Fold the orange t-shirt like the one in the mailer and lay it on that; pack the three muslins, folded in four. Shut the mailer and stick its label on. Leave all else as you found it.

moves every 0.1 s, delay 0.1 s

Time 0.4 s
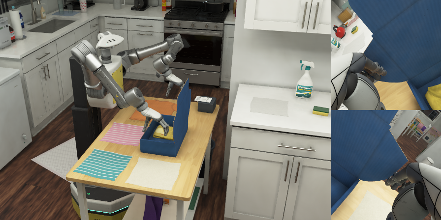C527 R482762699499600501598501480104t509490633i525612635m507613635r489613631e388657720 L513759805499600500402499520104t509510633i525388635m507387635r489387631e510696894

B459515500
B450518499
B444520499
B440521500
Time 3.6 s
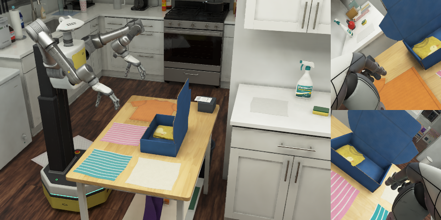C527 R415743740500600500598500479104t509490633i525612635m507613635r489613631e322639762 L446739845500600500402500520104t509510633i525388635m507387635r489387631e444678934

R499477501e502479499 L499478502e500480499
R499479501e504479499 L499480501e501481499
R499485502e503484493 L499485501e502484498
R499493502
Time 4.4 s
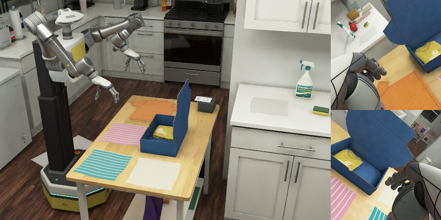C527 R415734740500600500598500479104t509490633i525612635m507613635r489613631e322630761 L446731845500600500402500520104t509510633i525388635m507387635r489387631e444669934

hold
hold
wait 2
Re499502497
Re496504494
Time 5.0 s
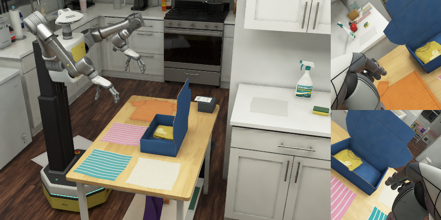C527 R415734740500600500598500479104t509490633i525612635m507613635r489613631e322630761 L446731845500600500402500520104t509510633i525388635m507387635r489387631e444669934

Re493507491
Re491510487
Re489514484
Re486518480
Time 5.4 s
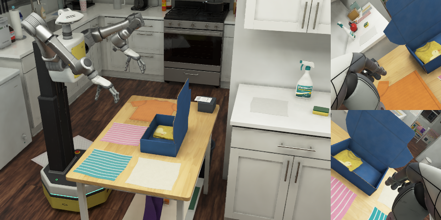C527 R415734740500600501598500479104t509490633i525612635m507613635r489613631e317634756 L446731845500600500402500520104t509510633i525388635m507387635r489387631e444669934

Re484523477
Re483528474
Re484530474
Re486531476
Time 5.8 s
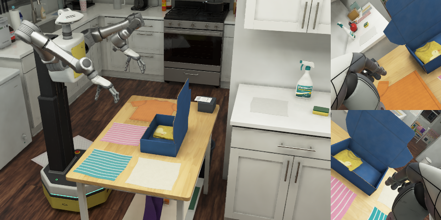C527 R415734740500600501598500479104t509490633i525612635m507613635r489613631e309644746 L446731845500600500402500521104t509510633i525388635m506387635r489387631e444669934

Re489531478
R502499507t500503501i500497501m500497500r500497500e495528480 L502500503t500497501i500503501m500503500r500504500
R506499516t501507501i500493501m500493500r500493500e503524482 L508501504t501493501i500507501m500507500r500507500
R512500528t501509500i500490500m500490500r500490500 L516503507t501491500i500510500m500510500r500509500
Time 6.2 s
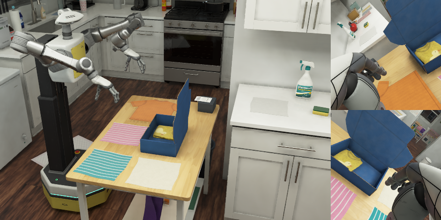C527 R415734741500600500598500479103t509492634i525610636m506611635r489611631e307655739 L447731845500600500402500520103t509508634i525390635m506389635r489389631e445669935

R518501538t502510500i500490499m500490500r500490500 L523504510t502490500i500510499m500510500r500510500
R522502543t502509499i500491499m500490500r500490500e532583457 L527506511t502491499i500509499m500510500r500510500
R523502544500501500500t502509500i500491500m500490500r500490500e547603458 L529508510t502491500i500509500m500510500r500510500
R524503545t502510500i500491500m500489500r500490500 L529508510500501499500t502490500i500510500m500511500r500510500
